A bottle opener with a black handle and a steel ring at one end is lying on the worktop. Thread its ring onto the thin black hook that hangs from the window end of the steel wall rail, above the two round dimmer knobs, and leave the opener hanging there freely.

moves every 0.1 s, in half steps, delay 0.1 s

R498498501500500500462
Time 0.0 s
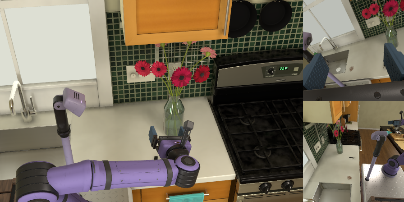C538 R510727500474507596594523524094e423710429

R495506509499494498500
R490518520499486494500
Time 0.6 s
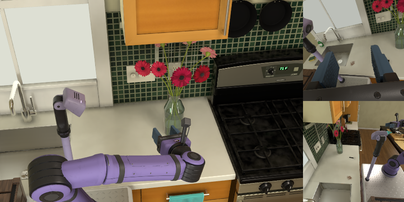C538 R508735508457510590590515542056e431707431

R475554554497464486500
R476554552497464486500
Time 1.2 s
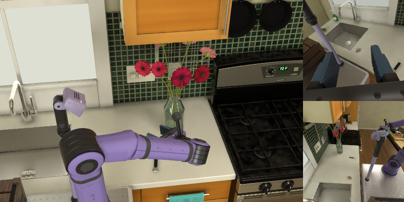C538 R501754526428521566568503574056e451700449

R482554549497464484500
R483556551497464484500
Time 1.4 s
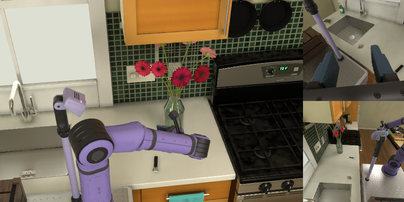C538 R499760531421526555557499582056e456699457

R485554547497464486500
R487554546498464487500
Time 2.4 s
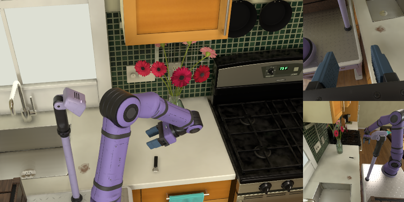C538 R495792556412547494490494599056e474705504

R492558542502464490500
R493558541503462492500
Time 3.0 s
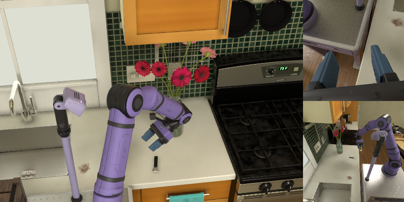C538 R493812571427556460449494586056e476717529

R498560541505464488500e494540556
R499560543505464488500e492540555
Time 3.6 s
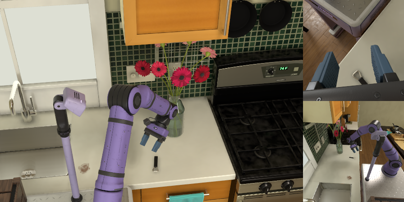C538 R494832585456566440418497557056e474730547

R506560544508464489500
R508562543506464490500
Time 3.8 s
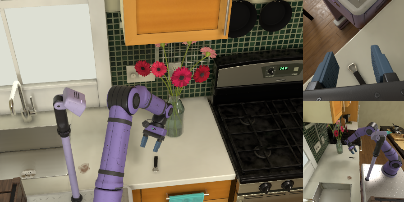C538 R495839591467570436411499545056e472735552

R511566541505464491500
R515570535502462495500e484558548
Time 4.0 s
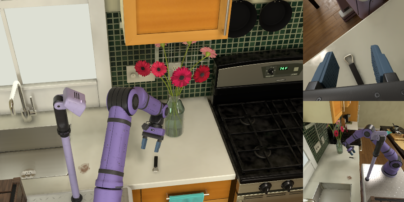C538 R496846596479572434405502532056e471741557

R515570526499466498500
R514568515494470501500
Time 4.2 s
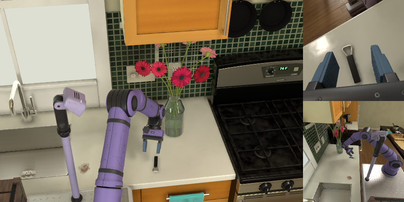C538 R498854599489572431402503518056e470747563

R514554502493478504500
R509538496494486505500
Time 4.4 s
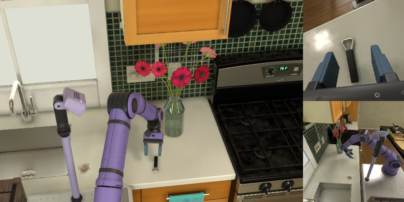C538 R500862601496570429400502508056e469754567

R504520494
hold
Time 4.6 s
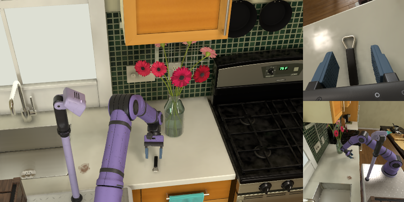C538 R501866601497568427400500504056e470758569

R499498498500500500500
hold
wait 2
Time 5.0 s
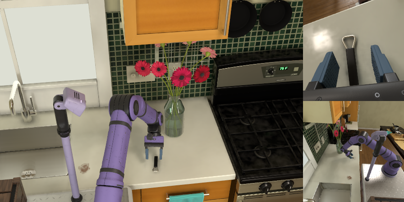C538 R501866601497568427400500504056e471759570

hold
R496496495
hold
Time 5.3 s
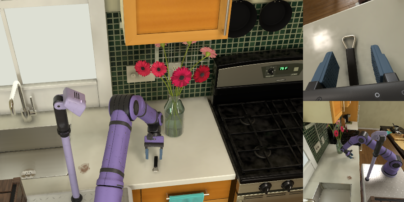C538 R501866600497568427400500504056e471759570

hold
R499496498
R501500497
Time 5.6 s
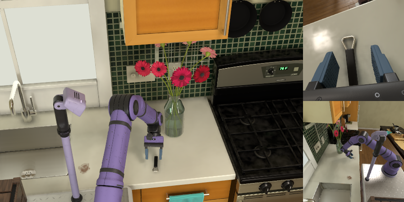C538 R500866600497568427400500504056e470758570

R503504496
R505506496
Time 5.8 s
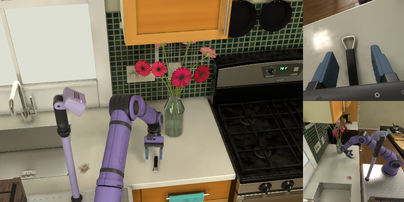C538 R501866600497568427400500504056e471758570

R505506496
R505508496
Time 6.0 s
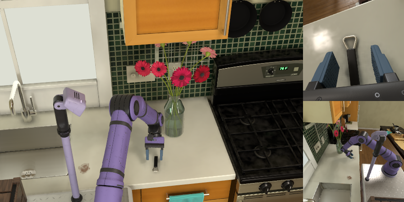C538 R501867600497568427400500504056e471759570

R505508496
R502508495
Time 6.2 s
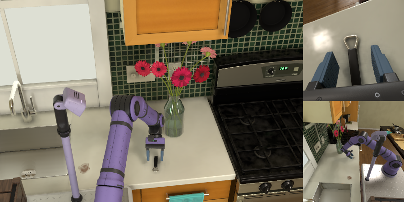C538 R502868600497568427400500504056e472760570

R500508496
R501506497
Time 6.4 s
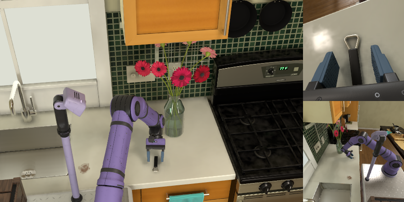C538 R502869599497568427400500504056e472760571

R499506498
R499508498
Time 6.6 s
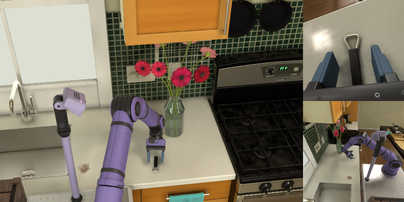C538 R503870599497568427400500504056e472761571

R497508499
R499508498
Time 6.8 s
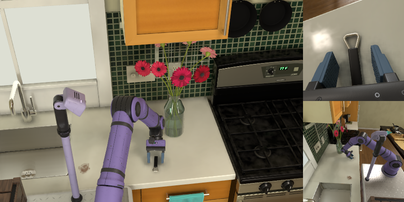C538 R503871599497568427400500504056e472762571

R499498498
hold
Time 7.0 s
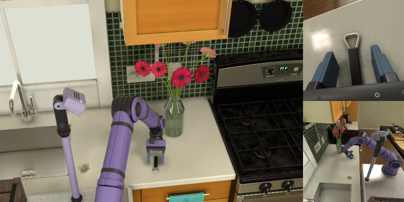C538 R503871599497568427400499504056e473762571

hold
hold
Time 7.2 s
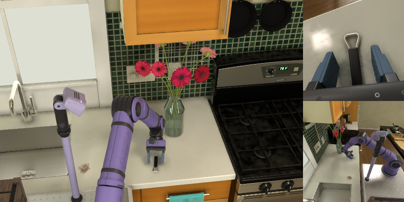C538 R503871599497568427400500504056e473762571

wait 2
R496498497502500499460
R496498497502500499460
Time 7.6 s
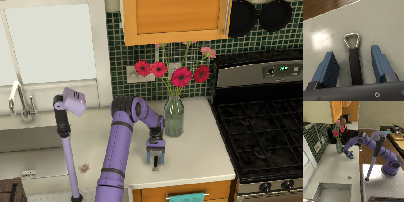C538 R503871599497568427400500504056e473762571

R499498498500500500460
R499498498500500500480
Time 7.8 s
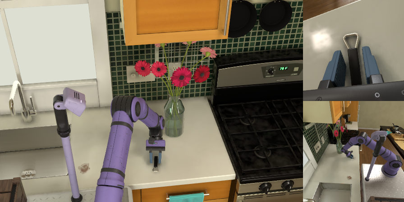C538 R503871599497569427400500504020e472761571

hold
hold
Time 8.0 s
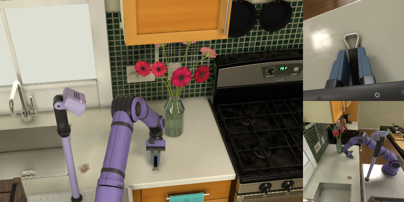C538 R503871599497568427400500504017e472762571

R496492497502502499500
R493476495506510499500
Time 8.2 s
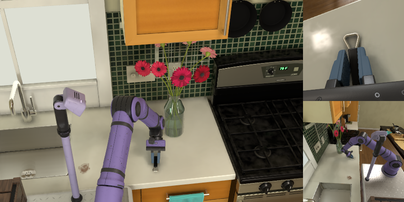C538 R503871599497568427400500504017e472762571

R484462495510518502500
R469458495509528505500
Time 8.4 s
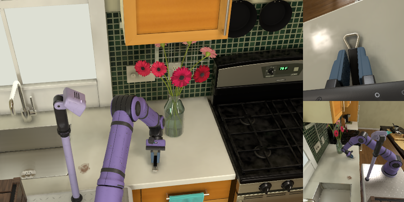C538 R502869599495570429400500507017e473759570

R456462497506534508500
R450470502503536512500
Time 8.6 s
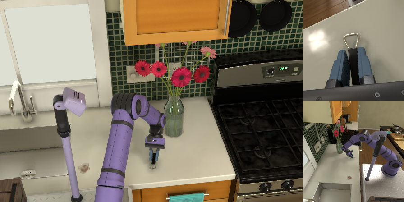C538 R499865598487572432401498517017e473754567

R444476509501536515500
R444480512499534516500
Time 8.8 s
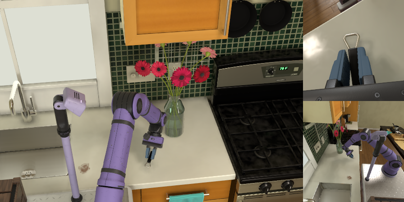C538 R494862599475573436405494530017e475751565

R443484515497534517500
R444484518496534520500e511502499
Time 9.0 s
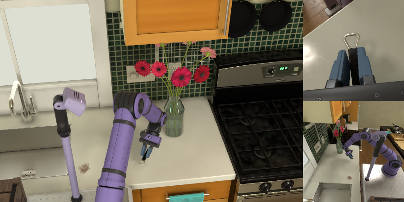C538 R488860600463570439410489542017e476750564

R446484522496534520500
R445484525496534520500
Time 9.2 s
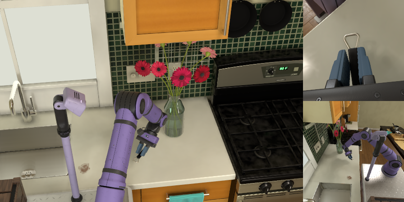C538 R482858602451567444417483553017e477750564

R447484528494534521500
R451482531496532520500
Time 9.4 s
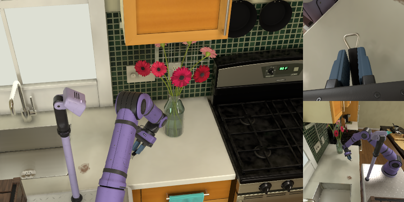C538 R476856605440562450426479563017e479751563

R452482535497532521500
R454480538497534521500
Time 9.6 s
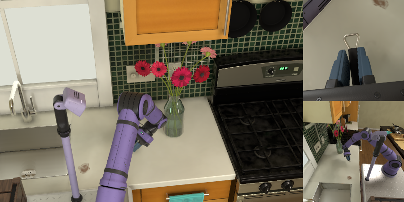C538 R471855609430556457435475572017e480751563

R459480543497534521500
R460478546500532522500
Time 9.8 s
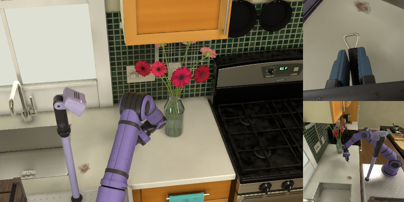C538 R466853613420550465447471580017e482752563

R466478548500532522500e511510504
R467476550500532522500
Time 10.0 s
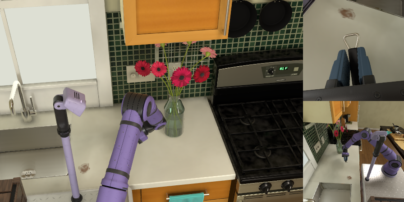C538 R462850618413543475460468586017e484753563

R468476553500530522500
R472476556501532524500
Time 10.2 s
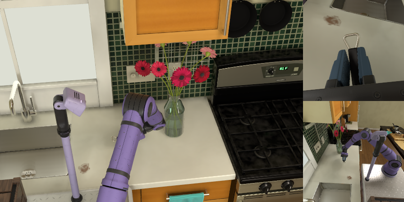C538 R458848624408535486473466590017e485754564

R475474559501532524500
R478472560503530525500
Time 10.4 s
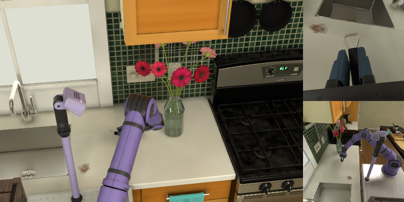C538 R455845630404527496486464592017e487755564

R483472562503530525500
R488472562503530525500e512520507
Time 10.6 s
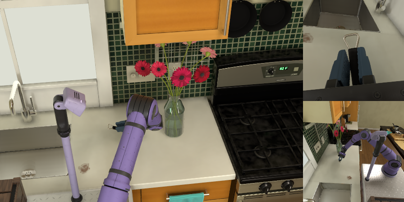C538 R453842637402518507500463593017e489757564

R488468562503528525500e509520509
R491466563504528527500e512520507
